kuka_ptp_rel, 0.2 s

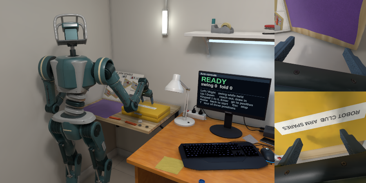R joints 15 24 4 99 19 -95 14, 491 -386 107, 33 -10 -94, 28 96 0, 85. L joints -2 4 -4 129 7 -92 69, 427 196 146, 56 -11 -82, -71 45 -54, 110. Torso joints 469. Base. Camera -1352 -874 813, 91 28 -31, 29 -96 -2

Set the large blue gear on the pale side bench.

R: PTP_REL {A1 9.95, A2 0.16, A3 -2.56, A4 -13.86, A5 -0.35, A6 4.07, A7 -2.90}
